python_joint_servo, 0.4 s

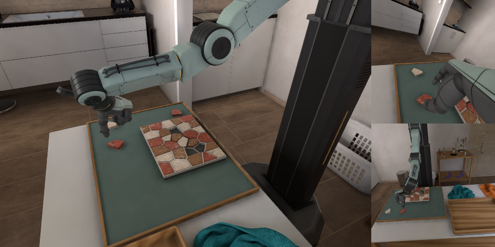R joints -3 49 37 -35 -105 137, 714 -102 94, 16 -16 -98, -68 -73 1, 31, tips 20 21 149, 20 91 150, 8 53 90, -13 49 79. Torso joints 638. Base. Camera 713 590 554, -30 -77 -57, -93 37 -1
arm.servo_j([-0.056, 0.854, 0.644, -0.606, -1.832, 2.386])
arm.gripper.move(0.031)
arm.move_thumb(0.020, 0.021, 0.149)
arm.move_index(0.020, 0.091, 0.150)
arm.move_middle(0.008, 0.053, 0.090)
arm.move_ring(-0.013, 0.049, 0.079)
torso.move(0.638)
base.move(0.000, 0.000, 0.000)

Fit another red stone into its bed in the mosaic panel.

arm.servo_j([-0.056, 0.845, 0.682, -0.611, -1.855, 2.369])
arm.move_thumb(0.020, 0.022, 0.149)
torso.move(0.597)
base.move(0.000, 0.000, -0.001)
